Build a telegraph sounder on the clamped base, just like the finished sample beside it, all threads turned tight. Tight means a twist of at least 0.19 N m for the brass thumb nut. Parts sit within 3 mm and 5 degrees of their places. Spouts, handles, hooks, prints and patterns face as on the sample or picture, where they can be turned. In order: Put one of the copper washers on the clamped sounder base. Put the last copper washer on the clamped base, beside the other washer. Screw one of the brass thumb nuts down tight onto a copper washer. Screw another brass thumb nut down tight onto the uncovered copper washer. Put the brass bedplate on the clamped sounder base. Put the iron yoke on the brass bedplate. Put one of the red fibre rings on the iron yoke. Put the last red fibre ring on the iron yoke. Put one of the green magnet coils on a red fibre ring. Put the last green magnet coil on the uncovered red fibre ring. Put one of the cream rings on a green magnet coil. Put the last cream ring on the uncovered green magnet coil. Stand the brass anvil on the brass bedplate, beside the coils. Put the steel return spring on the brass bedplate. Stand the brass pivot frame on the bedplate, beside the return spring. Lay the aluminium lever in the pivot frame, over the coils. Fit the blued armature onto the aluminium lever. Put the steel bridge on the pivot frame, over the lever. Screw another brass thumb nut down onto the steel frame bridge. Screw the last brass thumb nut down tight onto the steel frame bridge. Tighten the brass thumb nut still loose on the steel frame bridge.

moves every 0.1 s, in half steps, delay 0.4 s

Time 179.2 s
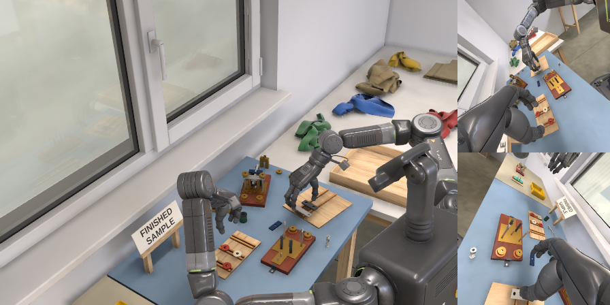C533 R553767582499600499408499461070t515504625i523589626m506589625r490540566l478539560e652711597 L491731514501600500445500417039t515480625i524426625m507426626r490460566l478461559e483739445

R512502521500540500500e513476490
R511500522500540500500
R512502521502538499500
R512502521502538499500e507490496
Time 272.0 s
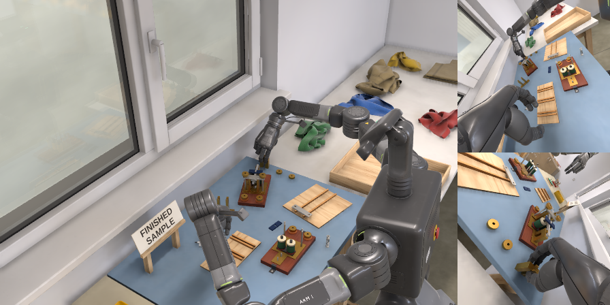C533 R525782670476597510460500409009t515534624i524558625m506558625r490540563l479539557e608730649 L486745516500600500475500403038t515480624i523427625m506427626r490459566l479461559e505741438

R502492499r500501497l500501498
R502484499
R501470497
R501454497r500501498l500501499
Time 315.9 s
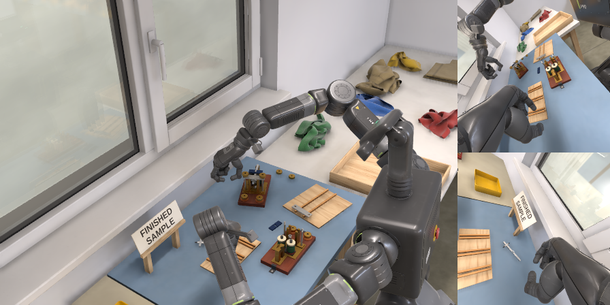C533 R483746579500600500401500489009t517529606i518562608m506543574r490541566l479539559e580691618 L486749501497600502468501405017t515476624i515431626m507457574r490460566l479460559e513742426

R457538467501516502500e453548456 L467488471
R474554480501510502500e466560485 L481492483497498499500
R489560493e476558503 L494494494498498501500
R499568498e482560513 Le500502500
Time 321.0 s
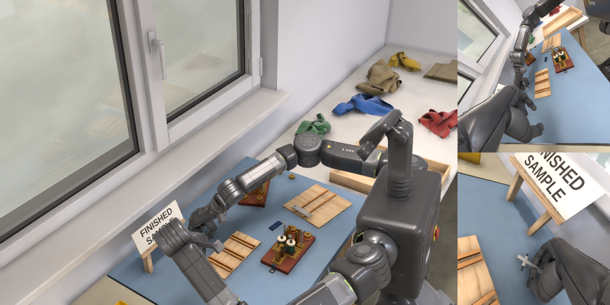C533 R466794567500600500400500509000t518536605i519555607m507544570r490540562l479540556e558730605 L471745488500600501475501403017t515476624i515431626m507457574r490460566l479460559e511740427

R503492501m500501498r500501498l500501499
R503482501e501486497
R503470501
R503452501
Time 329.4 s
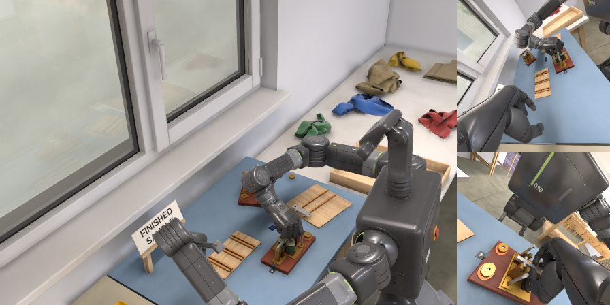C533 R538777548507599490578488438004t518532607i518559608m507545565r490542557l478541553e567741619 L471745488500600501475501403017t515476624i515431626m507457574r490460566l479460559e511740427

Rr500500502l501499504
hold
Rr500500502
Rm500500501
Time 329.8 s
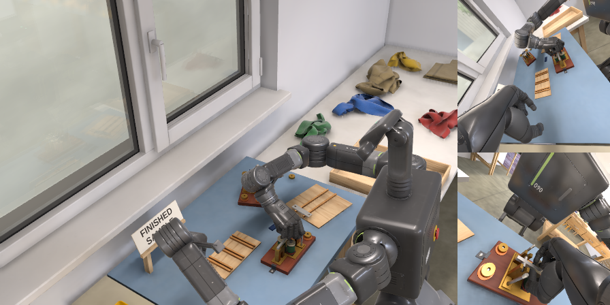C533 R538777548507599490578488438007t518532606i518562607m507544572r490541561l478539557e567741619 L471745488500600501475501403017t515476624i515431626m507457574r490460566l479460559e511740427

Rr500500502
R503490501
R503480501
R503464501r500499501
R502450503e496470498
R496446525503502501500e505462509
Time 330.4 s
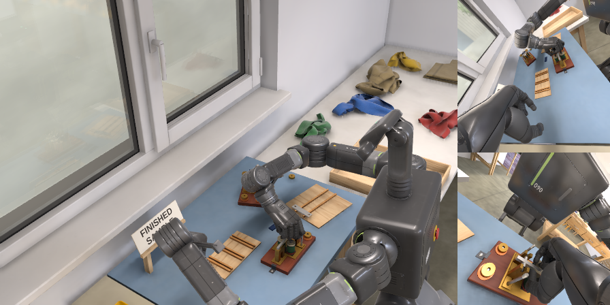C533 R538777548507599490578488438007t518532606i518562607m507544574r490541565l479539559e567741619 L471745488500600501475501403017t515476624i515431626m507457574r490460566l479460559e511740427

R489456553505506504500t500497500i499503500
R483488577508508505500t500494500i499506500
R478516592508510505500
R477534595509510504500
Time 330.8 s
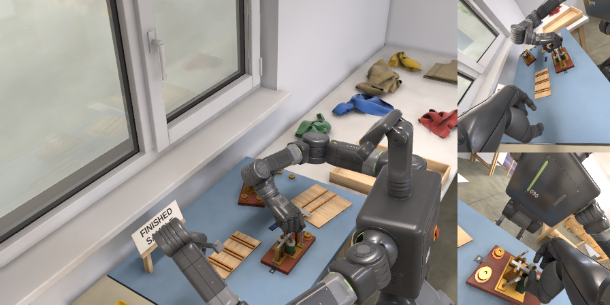C533 R537767552506599491577490437007t517532606i518563608m507544574r491540566l479539559e567735619 L471745488500600501475501403017t515476624i515431626m507457574r490460566l479460559e511740427

R480540591510510506500e526506529
R485550572508506505500e522510522
R490558550505504504500
R495562526504502502500
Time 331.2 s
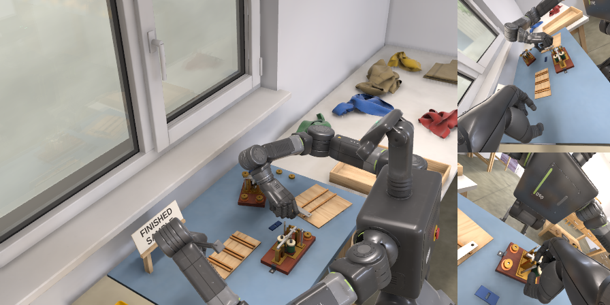C533 R533769568503600496573495432015t517526606i517568608m507544574r491540566l479539559e573735626 L471745489500600501475501403017t515476624i515431626m507457574r490460566l479460559e511740427

R499560510
R501546502
R503528501
R503510501
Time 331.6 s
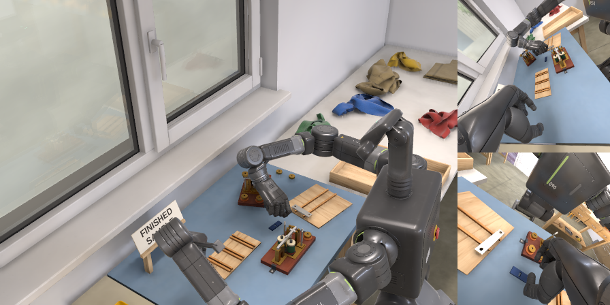C533 R530781580500600500571500429015t518526606i517568608m507544574r491540566l479539559e577739630 L471745488500600501475501403017t515476624i515431626m507457574r490460566l479460559e511740427

R503502501
hold
hold
hold
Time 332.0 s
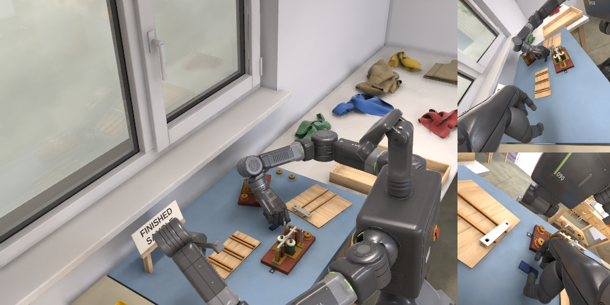C533 R530789580500600500571500429015t518526606i517568608m507544574r491540566l479539559e577743630 L471745488500600501475501403017t515476624i515431626m507457574r490460566l479460559e511740427

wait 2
R503504501500502500500
R503510501
R503518501
R501520502498500501500
R503518501
R503512501
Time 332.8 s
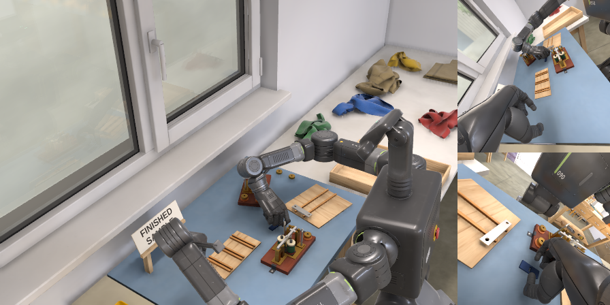C533 R530790580500600500570500429015t518526606i517568608m507544574r491540566l479539559e577743630 L471745488500600501475501403017t515476624i515431626m507457574r490460566l479460559e511740427

hold
hold
Rt500503500i500498501
Rt500505500i501496501
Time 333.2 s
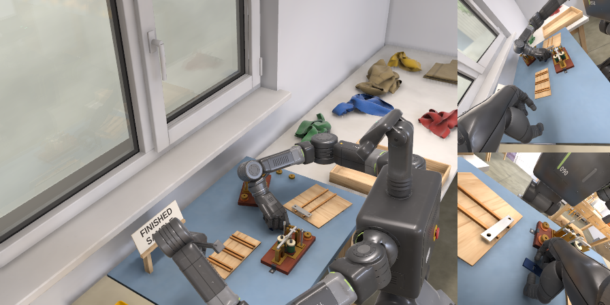C533 R529794580500600499570500429015t518526606i517568607m507544574r491540566l479539559e577746629 L471745488500600501475501403017t515476624i515431626m507457574r490460566l479460559e511740427

hold
Ri500495500
Ri500495500
Rt500501500
Rt500502500i501496501
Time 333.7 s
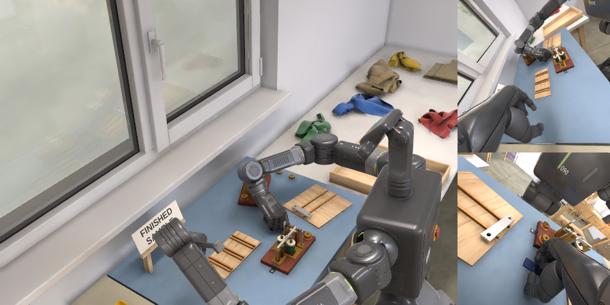C533 R529794580500600499570500429011t518529606i518566607m507544574r491540566l479539559e577746629 L471745488500600501475501403017t515476624i515431626m507457574r490460566l479460559e511740427

Rt500499500i500499500
Rt500502499i500498499m500500498r500500498l500500499
Ri500498498m500500497r500500497l500500497
Rt501504499i501497499m500500497
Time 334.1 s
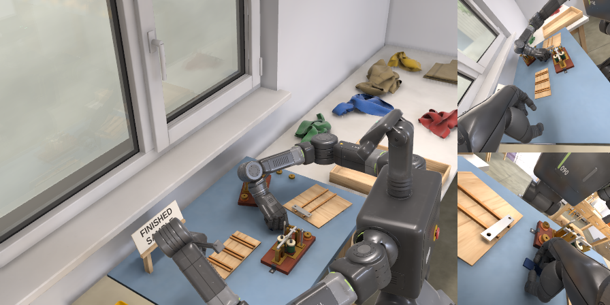C533 R529794580500600499570500429007t518531606i518561607m507544574r491540566l479539559e577746629 L471745488500600501475501403017t515476624i515431626m507457574r490460566l479460559e511740427

Ri501496499m500500497r500500497l501500497
R503500501t500503499m500500497r500500497
Rm500500497l500501498
Rm500500497r499500497l500501498
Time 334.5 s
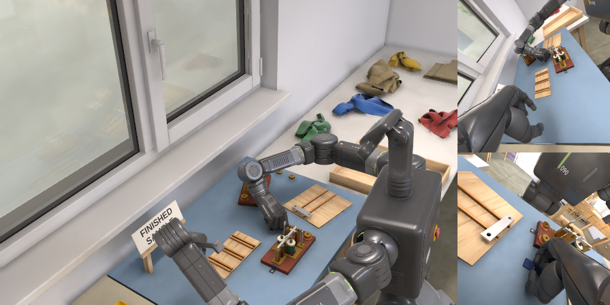C533 R529794580500600499570500429006t518532606i518561607m507544571r491540563l479539557e577746629 L471745488500600501475501403017t515476624i515431626m507457574r490460566l479460559e511740427

hold
R503496501m500500497r500501498l500501498e498490501
R503488501
R503476501
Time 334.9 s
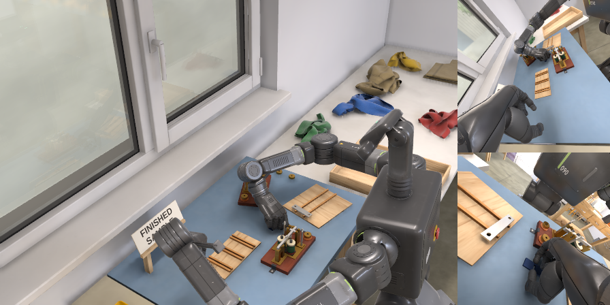C533 R529794580500600499570500429006t518532606i519561607m507544568r491540560l479540555e577746629 L471745488500600501475501403017t515476624i515431626m507457574r490460566l479460559e511740427

R503464501m500501499r499501499
R503444501
R503426501
R503406498500504500500
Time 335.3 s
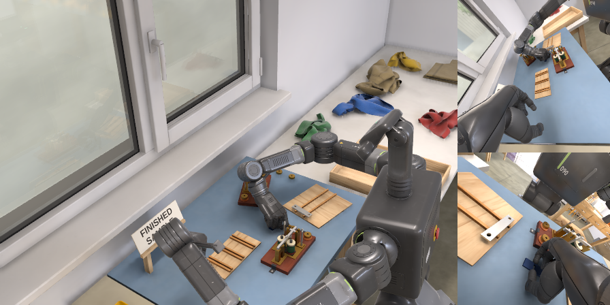C533 R529793580500600500570500429006t518532607i519561608m507544565r490541558l479541552e577744630 L471745488500600501475501403017t515476624i515431626m507457574r490460566l479460559e511740427

R503400493500508500500e495448499
R506418483500520500500e502456503
R507446473500532500500e510474508
R508476467499538498500e512492512
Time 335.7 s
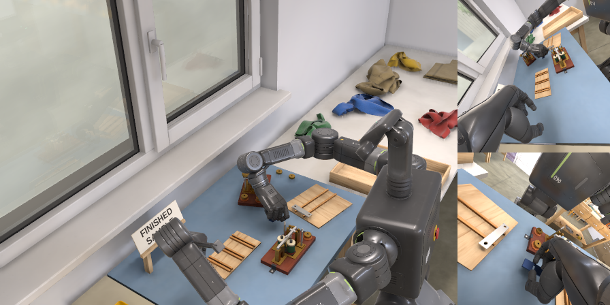C533 R529780580500600500570500428006t518532607i519561608m507545564r490541557l478541552e577737630 L471745488500600501475501403017t515476624i515431626m507457574r490460566l479460559e511740427

R507486465497540499500e515496514
R508494467498540501500
R508496467498538501500
R508500467498538501500
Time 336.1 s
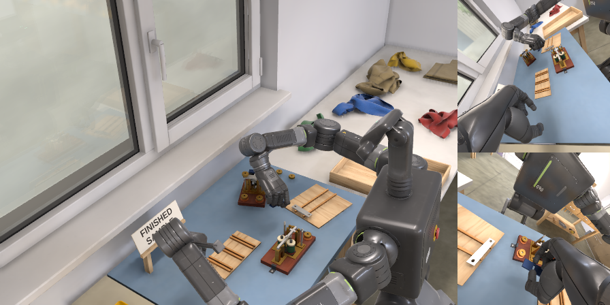C533 R530765576500600500557500418006t518532607i519561608m507545564r490541557l478541552e578731632 L471745488500600501475501403017t515476624i515431626m507457574r490460566l479460559e511740427

R508502467497538499500
R508500467498540501500
R508500467498538501500e516488511
R508500467498538501500
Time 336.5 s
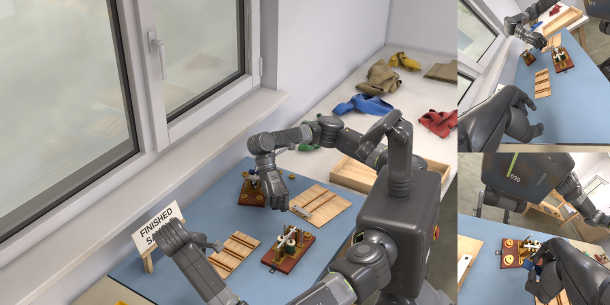C533 R531765569500600499532499405006t518532607i519561608m507545564r490542557l478541552e582731635 L471745488500600501475501403017t515476624i515431626m507457574r490460566l479460559e511740427

R508500467498538501500
R507500465498540501500
R508500467500540500500
R508500467497538499500
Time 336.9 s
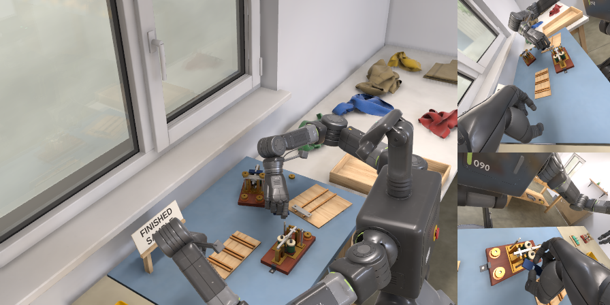C533 R532765561499600498504498400006t518532607i519561608m507545564r490541557l478541552e585729637 L471745488500600501475501403017t515476624i515431626m507457574r490460566l479460559e511740427

R508500467498538501500
R507500468498538501500e500466496
R508502470498538501500
R507508473498532501500
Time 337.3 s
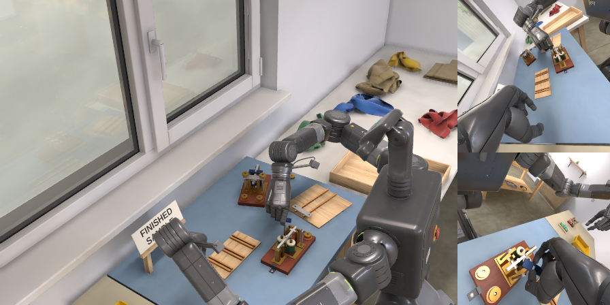C533 R534766554499600498475498403006t518532607i519561608m507545564r490541557l478541552e587726638 L471745488500600501475501403017t515476624i515431626m507457574r490460566l479460559e511740427

R507516477498524501500
R506520487500514500500
R505522497500506500500
R503512501
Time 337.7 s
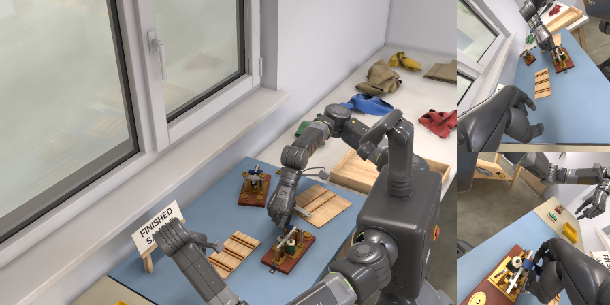C533 R535766547498600497450497413006t518532607i519561608m507545564r490542557l478541552e586720637 L471745488500600501475501403017t515476624i515431626m507457574r490460566l479460559e511740427

hold
R503498501
hold
hold
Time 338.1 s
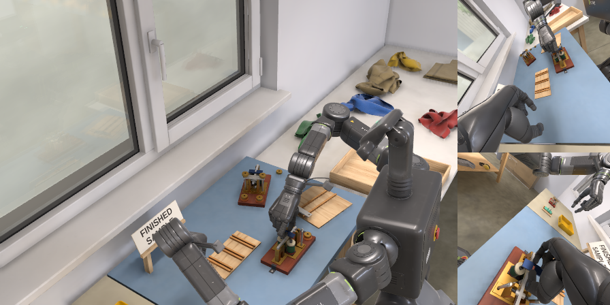C533 R535771545498600497443497418006t518532607i519561608m507545564r490542557l478541552e585720636 L471745488500600501475501403017t515476624i515431626m507457574r490460566l479460559e511740427

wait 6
R503498501501502497500
R501498502503504493500
R501500502505504488500
R501502502503504486500
R501504502503504489500
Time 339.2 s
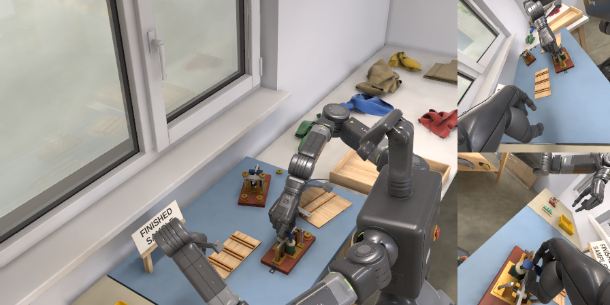C533 R535771545498600498443497418006t518532607i519561608m507545564r490541557l478541552e585720636 L471745488500600501475501403017t515476624i515431626m507457574r490460566l479460559e511740427

R502508503502504492500
R504510502
R503512501
hold
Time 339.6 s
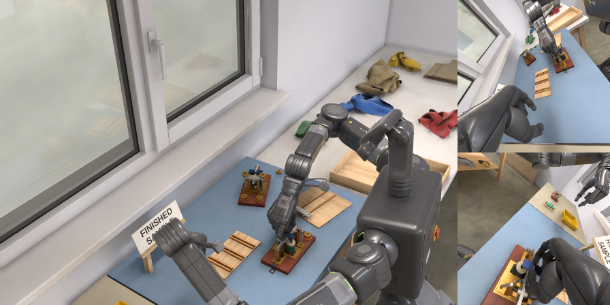C533 R535772545507600500440504420006t518532607i519561608m507545564r490541557l478541552e583719634 L471745488500600501475501403017t515476624i515431626m507457574r490460566l479460559e511740427

hold
Rt501503498i500496498r500501500
hold
R503498501t501502499i500497499
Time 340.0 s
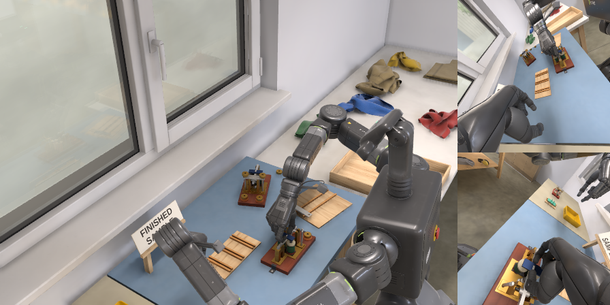C533 R535774545509600501440506421006t518532607i519561608m507545564r490541557l478541552e582721634 L471745488500600501475501403017t515476624i515431626m507457574r490460566l479460559e511740427

Rt500501500i501499500
Rt499500500i500501500r500499500
Rt499498500i500502500
Rt500497500i500503500
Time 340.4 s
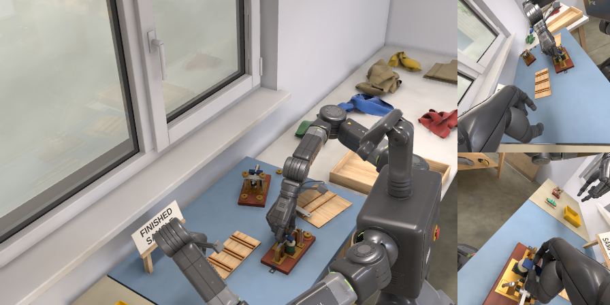C533 R535774545509600501440506421006t518532607i518561608m507545564r490542557l478541552e582721634 L471745488500600501475501403017t515476624i515431626m507457574r490460566l479460559e511740427

Rt499494501i499506500m500499503r500500502l500499502
Ri499506500m500499506
Rt499498500i499504500m500500506r500499506l500499505
Rt500500499m499500506
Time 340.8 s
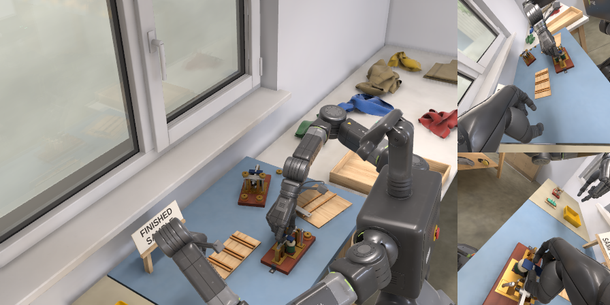C533 R535774545509600501440506421009t518530607i518562608m507545564r490541558l478541552e582721634 L471745488500600501475501403017t515476624i515431626m507457574r490460566l479460559e511740427

Rr500499504l501499504
Rm500499503r500500502l501500502
Rr500500502
Rm500500501l500500501
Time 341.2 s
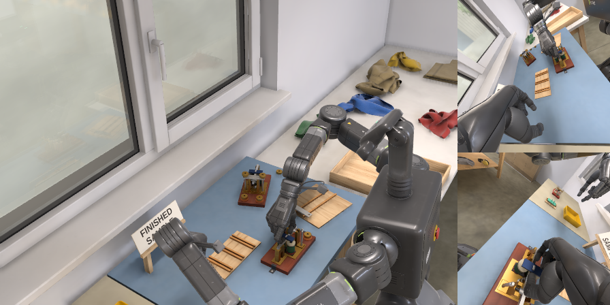C533 R535774545509600501440506421015t517526607i517568608m506544571r490540563l478539557e582721634 L471745488500600501475501403017t515476624i515431626m507457574r490460566l479460559e511740427

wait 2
R503492501
R503484501
R503472501e500482496
R503466501e502474496
R503468501e500484496
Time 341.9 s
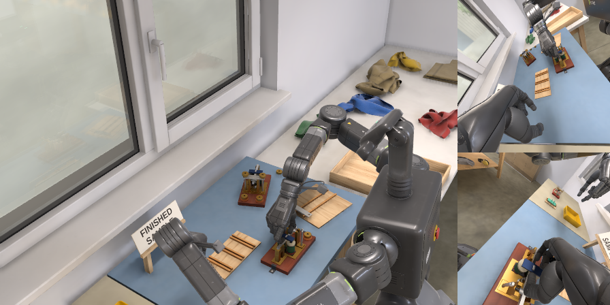C533 R535774545509600501440506421015t517526607i517568608m506543574r490540566l478539560e582720634 L471745488500600501475501403017t515476624i515431626m507457574r490460566l479460559e511740427

R503476501e501490497
R503488501
hold
hold
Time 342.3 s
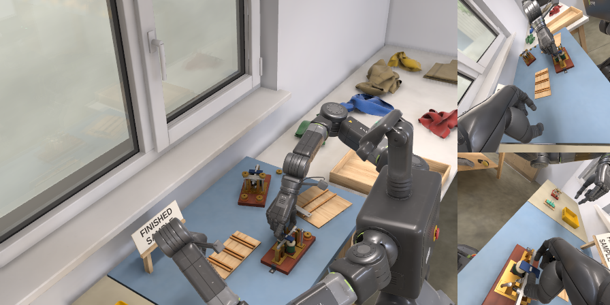C533 R535769545508600501440506421015t517526607i517568608m506543574r490540566l478539560e583717634 L471745488500600501475501403017t515476624i515431626m507457574r490460566l479460559e511740427

hold
hold
Rt500499501i500501502m500500501
Rt501494509i499508511m500501509
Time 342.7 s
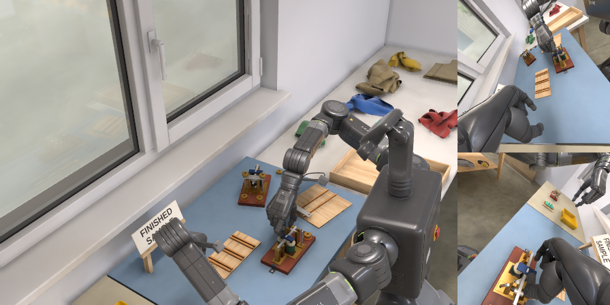C533 R535767545509600501440506421015t517526607i517568608m506543574r490540566l478539560e583716634 L471745488500600501475501403017t515476624i515431626m507457574r490460566l479460559e511740427

Rt500481517i501522517m499514535
Rt500471515i505531512m499537546
Rt500472507i505524504m501557536
Rt499481500i505513500m501541516
Rt498491498i503505499m501524501
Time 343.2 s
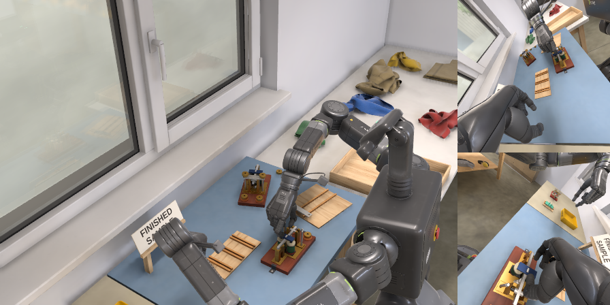C533 R535767545509600501440506421029t518518617i516580621m505545590r490540566l478539560e583716634 L471745488500600501475501403017t515476624i515431626m507457574r490460566l479460559e511740427

Rm500511499
hold
R503494501t499506501i500494501m500493500
R503488501t499512501i500488501m500488500
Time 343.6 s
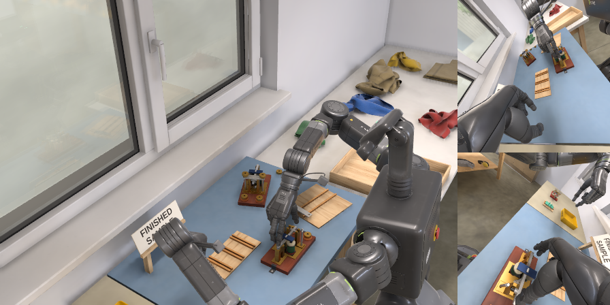C533 R535767545509600501440506421096t516489623i523605625m506599626r490540566l478539560e583716634 L471745488500600501475501403017t515476624i515431626m507457574r490460566l479460559e511740427

R504478502t500516501i500488501m500488500
R506468506t500513500i500489500m500489500
R510466517t500512500i500489500m500488500
R514472531499504503500t500513500i500490500m500488500
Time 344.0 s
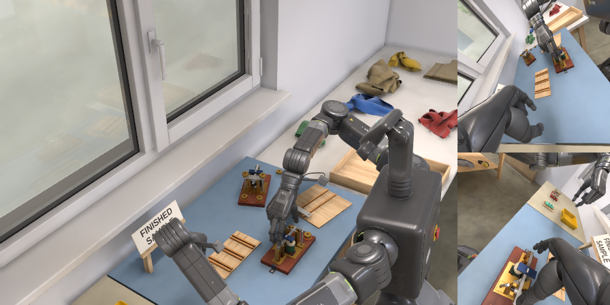C533 R535766545509600501440506421089t515494624i523598626m506597625r490540566l478539560e583716633 L471745488500600501475501403017t515476624i515431626m507457574r490460566l479460559e511740427

R521486551499506503500t500513500i500489500m500488500
R527498565498506504500t500510500i500489500m500488500
R532510574498506504500t500508500i500489500m500495500e572518543
R533518576500508504500t500502500i500494500m500495500e579520544
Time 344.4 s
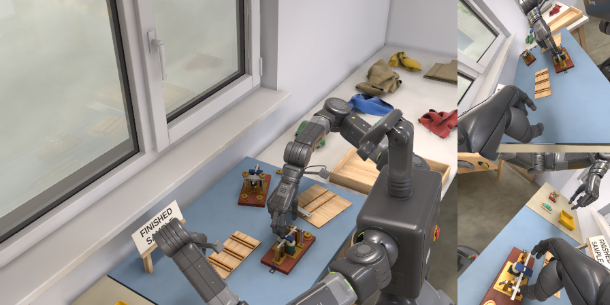C533 R536760549508600500439505421057t515512624i523584626m506582625r490540566l478539560e587714636 L471745488500600501475501403017t515476624i515431626m507457574r490460566l479460559e511740427

R533520576500510504500t500502500i500496500e584522539
R534520577500508504500i500498499m500498499e588526534
R533520578499508505500t500507499i500495499m500497499r500500498l501500498e591526528
R533520578499508505500t500501500i500499500m500499500r500501500l501500500
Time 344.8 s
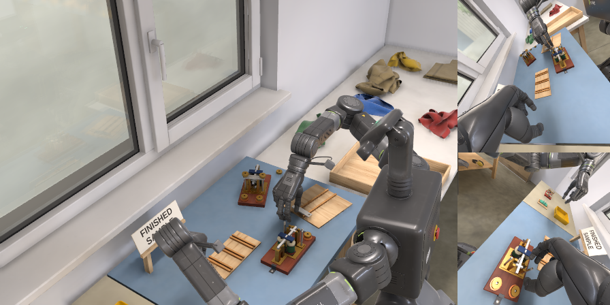C533 R542762563505600499435502424034t515522624i523571626m506572625r490540566l478539560e602717645 L471745489500600501475501403017t515476624i515431626m507457574r490460566l479460559e511740427

R532522577500508504500t500504499i500498500m500498500r500500499l500500499
R530524570500508504500t500498500i500502500m501501500r500500501l500500501
R526530559499506503500
R521534548499504503500
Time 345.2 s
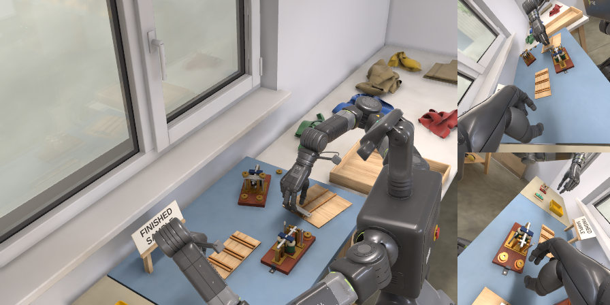C533 R548766579501600498430499429027t515526624i523567625m506569625r490540565l479539559e621723651 L471745488500600501475501403017t515476624i515431626m507457574r490460566l479460559e511740427

R515536533501504502500
R510538520
R505534509
R502524503
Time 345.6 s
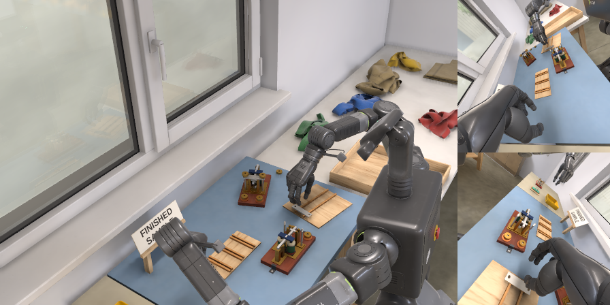C533 R553773592498600497427497432030t515525624i523569625m507569625r490540566l479539559e636729653 L471745489500600501475501403017t515476624i515431626m507457574r490460566l479460559e511740427

R502512499
R502504499
hold
hold
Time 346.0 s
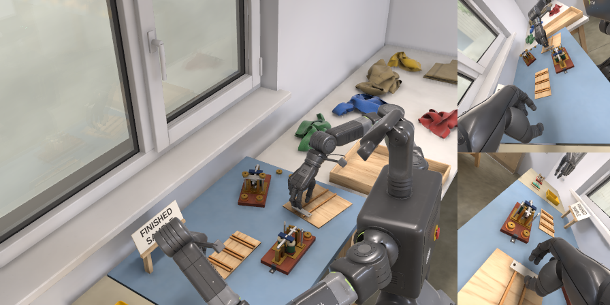C533 R554780595498600498426497433030t515524624i523569625m507569625r490540566l479539560e639731652 L471745489500600501475501403017t515476624i515431626m507457574r490460566l479460559e511740427

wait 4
R502506499
R500514500
R500522500
R500528500
R503524501500502500500
